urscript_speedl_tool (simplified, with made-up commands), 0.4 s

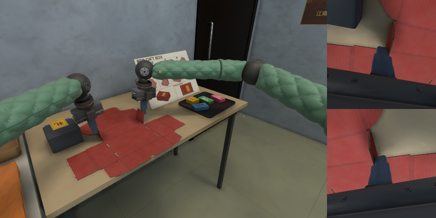R -106 426 796, -9 99 -8, 75 11 65, 0. L -295 426 633, 9 99 7, 76 -11 65, 0. Base. Camera 485, -1 46 89, 100 2 0

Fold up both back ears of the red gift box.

right: speedl(in_tool([-0.001, -0.082, 0.030, 0.24, 0.00, 0.00]), a=5)
right: rq_move(254)
left: speedl(in_tool([0.000, 0.079, 0.028, -0.25, 0.01, 0.00]), a=5)
left: rq_move(255)
set_base([0.000, 0.000, 0.000])
